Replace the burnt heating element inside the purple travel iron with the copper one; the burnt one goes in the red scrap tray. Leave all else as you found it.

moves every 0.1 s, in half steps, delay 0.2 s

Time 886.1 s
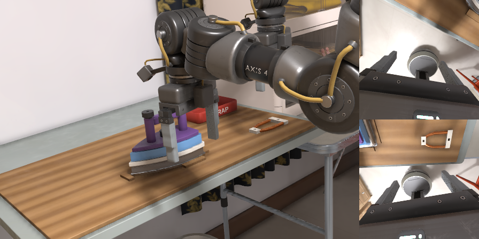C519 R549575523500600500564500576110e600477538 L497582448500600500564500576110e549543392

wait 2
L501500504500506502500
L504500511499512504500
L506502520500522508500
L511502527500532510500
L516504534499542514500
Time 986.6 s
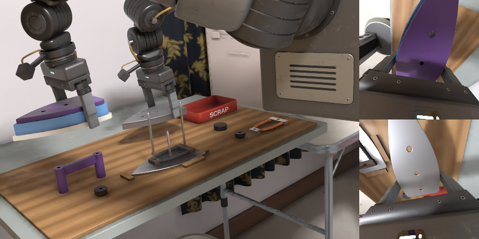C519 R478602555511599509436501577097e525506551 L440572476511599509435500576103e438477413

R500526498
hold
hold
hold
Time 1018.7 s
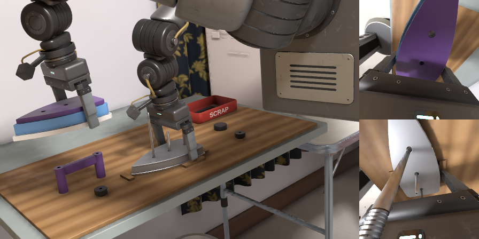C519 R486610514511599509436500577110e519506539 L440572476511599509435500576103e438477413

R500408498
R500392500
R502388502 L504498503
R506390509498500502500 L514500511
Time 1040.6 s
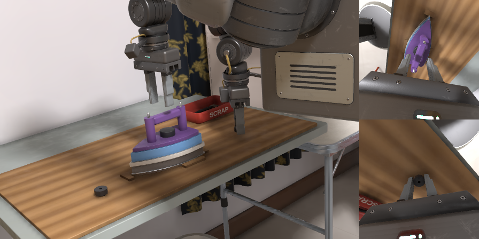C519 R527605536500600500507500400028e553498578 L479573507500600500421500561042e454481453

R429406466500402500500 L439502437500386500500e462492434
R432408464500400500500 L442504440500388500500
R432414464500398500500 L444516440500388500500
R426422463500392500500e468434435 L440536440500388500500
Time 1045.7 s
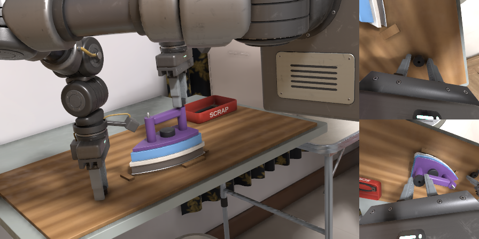C519 R491580518500600500444500417028e533489557 L445612472500600500501500400042e433513420

R500502502500626500500e500496498
R500502502500626500500e502496500
R500502502500624500500
R500502502500626500500e500500500
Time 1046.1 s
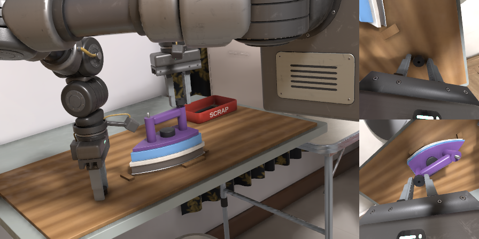C519 R491580518500600500401500487028e533488556 L445612472500600500501500400042e433514420

R500502502500626500500
R500502502502626500500e500500500
R500502502500624500500e500496498
R500502502500624500500
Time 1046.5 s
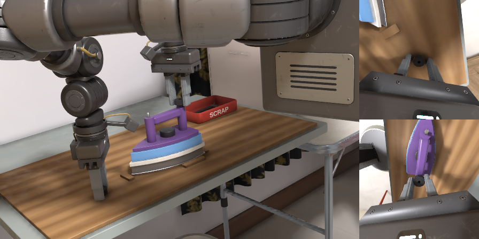C519 R491580518500600500425500566028e533489557 L445612472500600500501500400042e433514420

R500502502500624500500 L500500500
R502502502500618500500e499518506
R502502502500580500500
R502502502500534500500
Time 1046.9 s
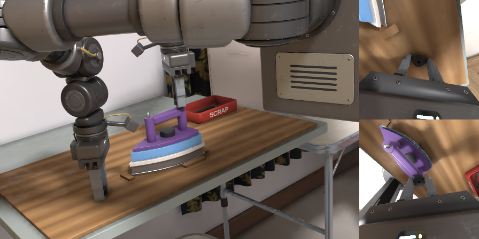C519 R491580518500600500499500600028e533491557 L445612472500600500501500400042e433514420

hold
hold
hold
hold
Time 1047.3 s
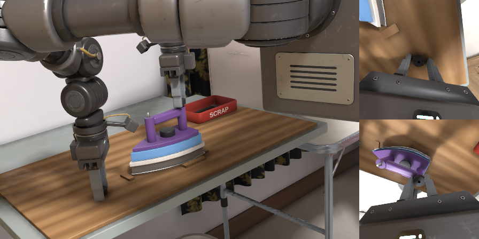C519 R491580518500600500524500597028e533491558 L445612472500600500501500400042e433514420

hold
L502500502
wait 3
R500502500500482500510 L500500502500500500460
R502500500500458500500 L500500502500500500460
R500500500500422500500 L500500500500500500460
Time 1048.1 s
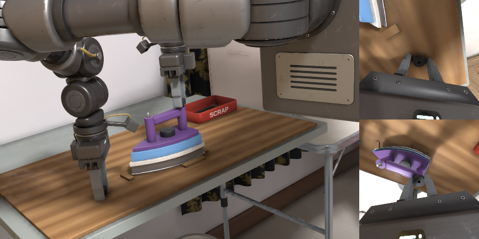C519 R491580518500600500524500597028e533491558 L445612472500600500501500400042e433514421

R500498500502390500500
R500498500502372500500e498476487 L500500498500500500473
R500498498500370500500 L500496500
R500498500500368500500e501470486 L500478500500498500500
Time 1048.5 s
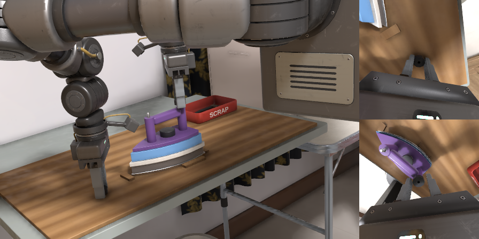C519 R491580518500600500467500595038e533488556 L445612472500600500501500400026e433514421

R502500502500368500500 L500456500500492500500
R502498500500368500500 L494434499500462500500e500456490
R500498500500368500500 L489422496500428500500e501452486
R500498498500370500500 L483426495500402500500e503442486
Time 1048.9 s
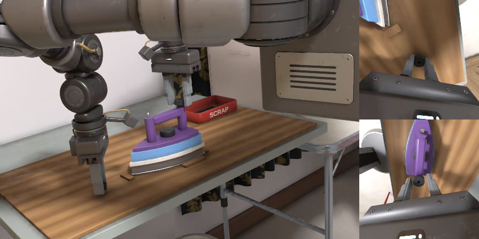C519 R491580518500600500406500534038e533483554 L445607472500600500505500400026e432509419

R500500500500368500500 L481434492500388498500e502448480
R500500500500368500500 L479438494500382498500e507442487
R500500500500370500500 L481440494500382500500e505452485
R500500500500370500500 L481440494500382500500e510444490
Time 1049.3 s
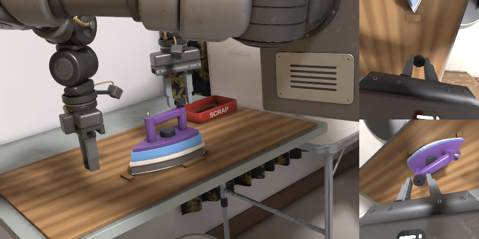C519 R491580518500600500415500448038e533478550 L442593471500600500566500425026e433498415

R500500500500368500500 L481440492500382500500e509452485
R500500500500368500500 L481442492500386500500e511452486
R500498500500368500500 L483444495500392500500e511458488
R500498500498370500500e502488492 L485456495500412500500e508468489
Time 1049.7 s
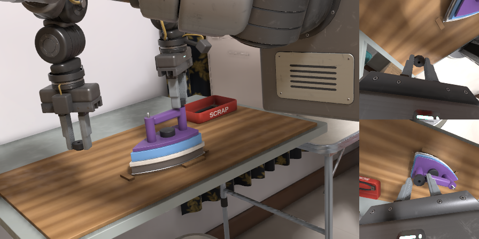C519 R491580518500600500487500401038e533473546 L438581470500600500600500495026e435488413

R500500500498370500500 L489468496500436500500
R500500500500370500500e501502504 L494484497500466500500
R500500500500368502500
R500500500500368500500e501504506 L500500500
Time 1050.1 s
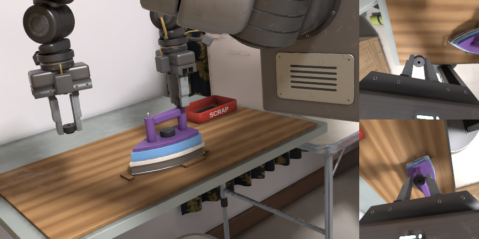C519 R491580518500600500568500427038e533471544 L435573469500600500588500547026e436484411

R502500502500368500500
R500500500500368500500e499504504
R500500500500378500500
R500500498500418500500
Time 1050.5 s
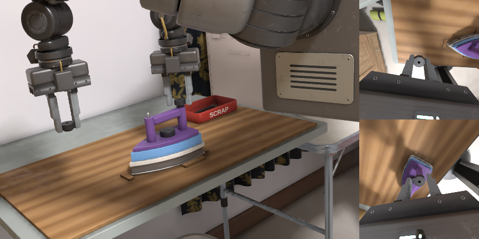C519 R491580518500600500600500507038e533471545 L435573469500600500587500550026e436484411

R500500500500464500500
hold
hold
hold
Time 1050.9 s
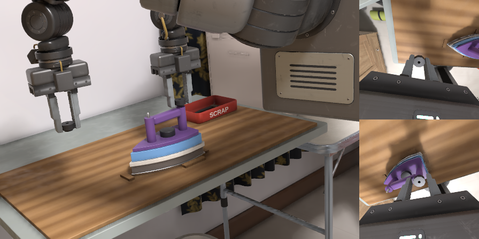C519 R491580518500600500585500552038e533470544 L435573469500600500587500549026e436484411

R502498500500518500462
R502498500500540500500
R500500500500576500500
R500500500500606500500
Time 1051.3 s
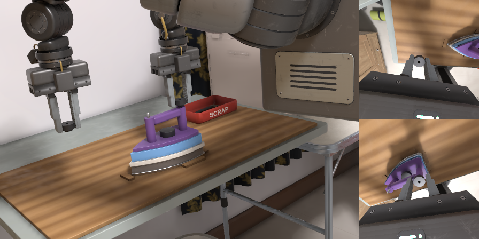C519 R491580518500600500591500542028e533471545 L435573469500600500587500549026e436484411

R500500500500626500500
R500500500500628500500
R500500500500630500500
R498500500500630500500
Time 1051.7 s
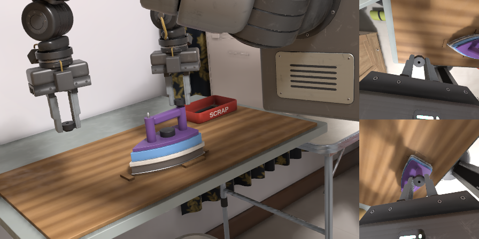C519 R491580518500600500594500466028e533476549 L435573469500600500587500549026e436484411

R498500500500630500500e499522514
R498500500500630500500
R498500500500630500500
R498500500500630500500
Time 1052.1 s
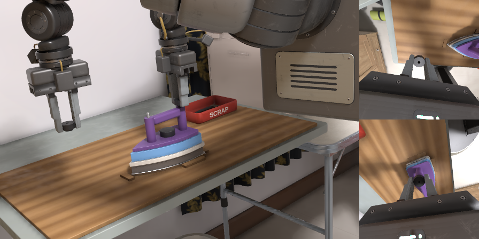C519 R491580518500600500533500406028e533481552 L435573469500600500587500549026e436484411

R498500500500630500500e500522512
R498500502500630500500
R498500502502628500500
R500502502502628500500
